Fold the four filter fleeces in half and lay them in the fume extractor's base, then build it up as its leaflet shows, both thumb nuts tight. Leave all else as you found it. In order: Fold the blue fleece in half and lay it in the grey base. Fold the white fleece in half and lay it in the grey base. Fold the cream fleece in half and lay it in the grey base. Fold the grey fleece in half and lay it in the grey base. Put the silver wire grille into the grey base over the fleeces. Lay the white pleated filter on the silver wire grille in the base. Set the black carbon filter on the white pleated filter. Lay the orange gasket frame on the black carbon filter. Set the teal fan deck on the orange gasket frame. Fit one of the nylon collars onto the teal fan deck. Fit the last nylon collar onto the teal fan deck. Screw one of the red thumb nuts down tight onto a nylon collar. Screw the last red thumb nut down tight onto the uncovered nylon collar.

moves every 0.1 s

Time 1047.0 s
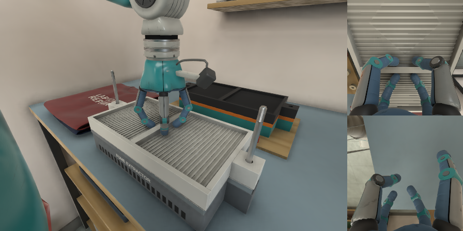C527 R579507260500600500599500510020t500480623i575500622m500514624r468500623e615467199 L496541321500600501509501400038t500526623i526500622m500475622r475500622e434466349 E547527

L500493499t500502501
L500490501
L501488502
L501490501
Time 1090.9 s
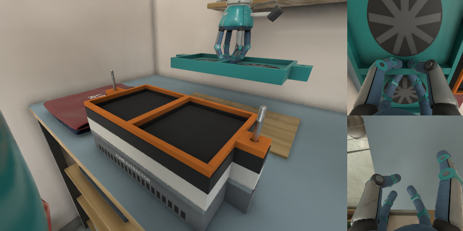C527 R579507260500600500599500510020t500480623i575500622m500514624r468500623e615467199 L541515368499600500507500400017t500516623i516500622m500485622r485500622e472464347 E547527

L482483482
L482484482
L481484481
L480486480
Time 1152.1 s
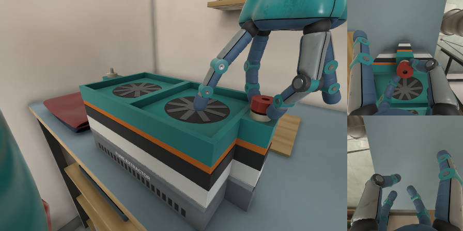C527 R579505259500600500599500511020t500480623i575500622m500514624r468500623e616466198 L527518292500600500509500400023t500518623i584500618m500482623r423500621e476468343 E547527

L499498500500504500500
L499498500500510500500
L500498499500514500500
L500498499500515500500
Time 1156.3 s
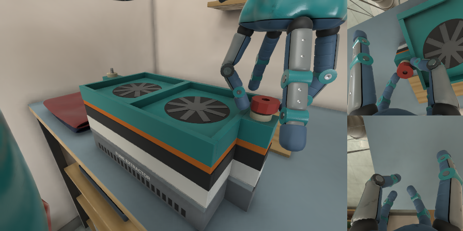C527 R579505259500600500599500511020t500480623i575500622m500514624r468500623e616466198 L527518292500600499403500526031t500522623i584500618m500477623r422500621e476473343 E547527

Li506500495r485500490
Lr489500492
Li503500497
Li505500496r496500496
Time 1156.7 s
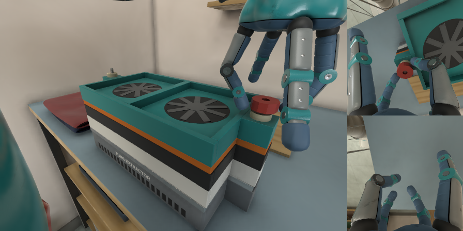C527 R579505259500600500599500511020t500480623i575500622m500514624r468500623e616466198 L527518292500600499403500526033t500523623i588500615m500477623r407500611e476473343 E547527

Li505500496r497500498
L500498500500498500500i504500497
L500498500500487500500i503500497
L499498499500475500500i503500497
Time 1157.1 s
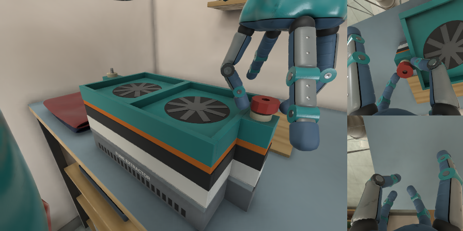C527 R579505259500600500599500511020t500480623i575500622m500514624r468500623e616466198 L527518292500600499402500518033t500523623i591500613m500477623r403500608e476473343 E547527

L499499499500470500500i503500497
L500499500501469500500i503500498
L500499500501469501500
L500499499500469501500
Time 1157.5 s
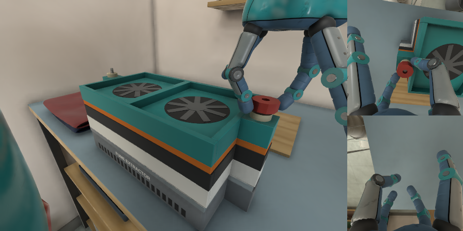C527 R579505259500600500599500511020t500480623i575500622m500514624r468500623e616466198 L528518292500600500402500478033t500523623i591500613m500477623r404500609e476472343 E547527

L499499499500469500500i504500496
L499498499500469500500
L499498499500469500500
L500498499500469500500
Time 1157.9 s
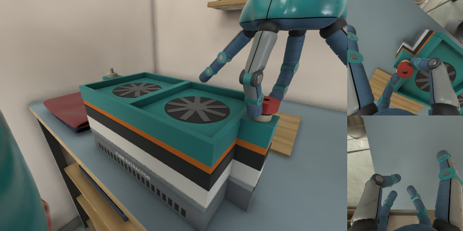C527 R579505259500600500599500511020t500480623i575500622m500514624r468500623e616466198 L527518292500600499426500433033t500523623i595500609m500477623r404500609e476472343 E547527

L499499500500469500500
L499499500500469500500
L499499499500469500500
L500498499500469500500
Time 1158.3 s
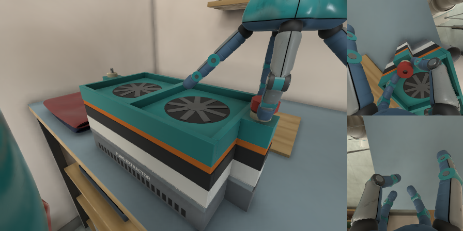C527 R579505259500600500599500511020t500480623i575500622m500514624r468500623e616466198 L527518292501600499464500407033t500523623i596500608m500477623r404500609e476472343 E547527

L500498499500469501500
L499499499500469501500
L499499499501469500500
L499499500501469500500
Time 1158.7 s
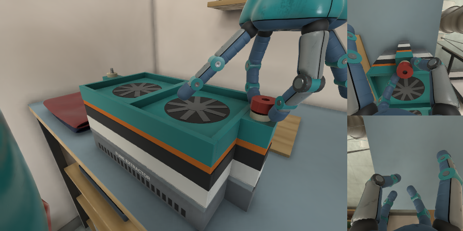C527 R579505259500600500599500511020t500480623i575500622m500514624r468500623e616466198 L527518292500600499504499400033t500523623i596500608m500477623r404500609e476471343 E547527

L499499500500469500500
L499499499500469501500
L499498499500469501500
L500498499500469500500
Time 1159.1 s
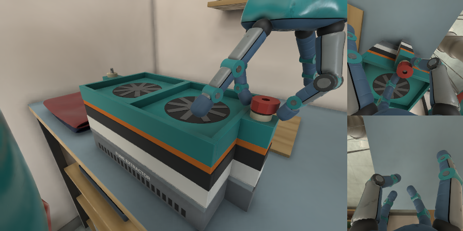C527 R579505259500600500599500511020t500480623i575500622m500514624r468500623e616466198 L527518292500600500553500415033t500523623i596500608m500477623r404500609e476470343 E547527

L499499500500469500500
L499499500500469500500
L499499500500469500500
L500499499501469501500
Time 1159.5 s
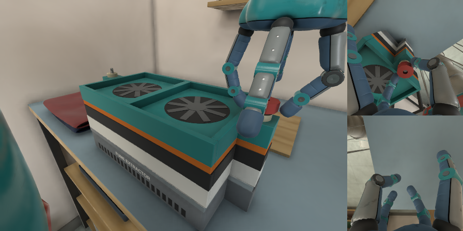C527 R579505259500600500599500511020t500480623i575500622m500514624r468500623e616466198 L527518292501600500586499448033t500523623i596500608m500477623r404500609e476470343 E547527

L500498499501471501500
L499498499500481500500
hold
hold
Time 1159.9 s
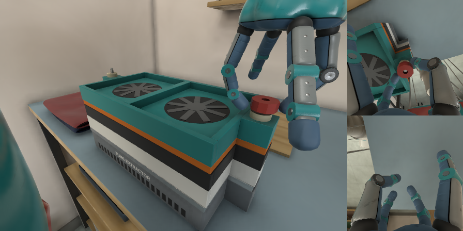C527 R579505259500600500599500511020t500480623i575500622m500514624r468500623e616466198 L527518292500600500597500474033t500523623i596500608m500477623r404500609e476470343 E547527

hold
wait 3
Lt500494500m500506500
hold
Lt500494500
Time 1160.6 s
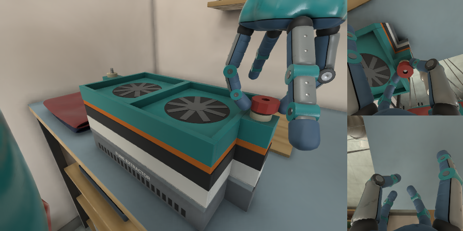C527 R579505259500600500599500511020t500480623i575500622m500514624r468500623e616466198 L527518292500600500597500474025t500519624i596500608m500480624r404500609e476470343 E547527

Lt500499499m500506499
Lt500496498m500505498
Lt500492496i498500502m500510495r502500501
Lt500489495i496500504m500513493r505500504
Li495500504r505500504
Lt500490496i495500504m500512494r505500504
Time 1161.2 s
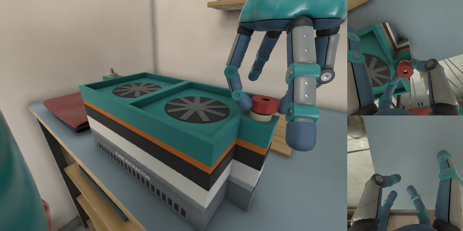C527 R579505259500600500599500511020t500480623i575500622m500514624r468500623e616466198 L527518292500600500597500474023t500519623i593500611m500482623r408500612e476470343 E547527

Li495500504r505500504
Li495500504r505500504
Li494500504r506500504
hold
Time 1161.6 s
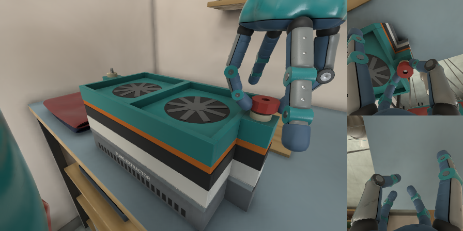C527 R579505259500600500599500511020t500480623i575500622m500514624r468500623e616466198 L527518292500600500597500474023t500518623i588500616m500482623r413500616e476470343 E547527

Li494500504r506500503
Li494500503r506500503
Li494500503r506500503
Li496500502r506500503
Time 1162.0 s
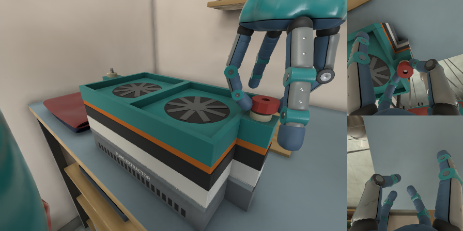C527 R579505259500600500599500511020t500480623i575500622m500514624r468500623e616466198 L527518292500600500597500474023t500518623i580500620m500482623r420500620e476470343 E547527

Li496500502
hold
hold
L500498500500509500500
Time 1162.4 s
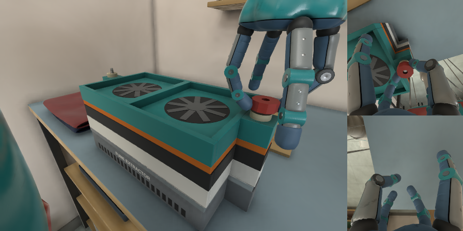C527 R579505259500600500599500511020t500480623i575500622m500514624r468500623e616466198 L527518292500600500596500473023t500518623i577500621m500482623r424500622e476470343 E547527

L500499500500525500500
L499499500500536499500
L499498500500540499500
L499498500500540500500
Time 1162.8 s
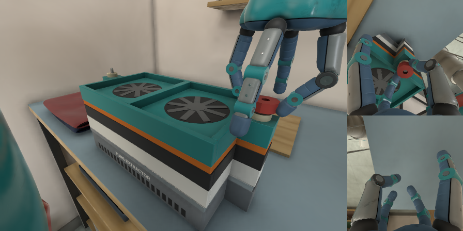C527 R579505259500600500599500511020t500480623i575500622m500514624r468500623e616466198 L527518292500600500570500428023t500518624i577500621m500482623r424500622e476471343 E547527

L499499499500540500500
L499499499500540499500
L499498500500540499500
L500498500500540499500
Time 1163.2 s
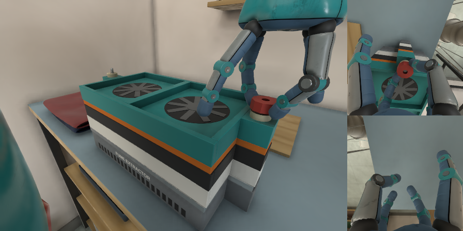C527 R579505259500600500599500511020t500480623i575500622m500514624r468500623e616466198 L527518292501600500525500403023t500518624i577500622m500482623r424500622e476472343 E547527

L499499499500485500500
hold
hold
hold
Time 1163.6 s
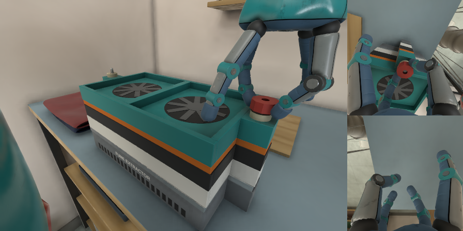C527 R579505259500600500599500511020t500480623i575500622m500514624r468500623e616466198 L527518292501600500538500407023t500518624i577500622m500482623r424500622e476472343 E547527

hold
Lt500495498m500506498
Lt500499500m500501500
Lt500502500m500499500
Lt500503500m500497500
Lt500504499m500496499
hold
Li507500497m500498500r493500497
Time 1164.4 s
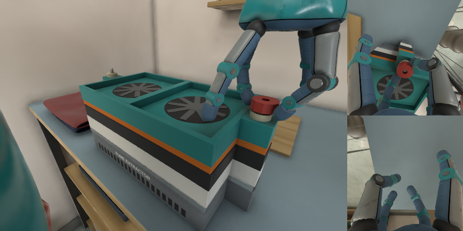C527 R579505259500600500599500511020t500480623i575500622m500514624r468500623e616466198 L527518292501600500537500407031t500523623i577500622m500478623r424500622e476472343 E547527

Li512500493r487500493
Li511500493r485500490
Li508500494r488500491
Li509500493r492500494
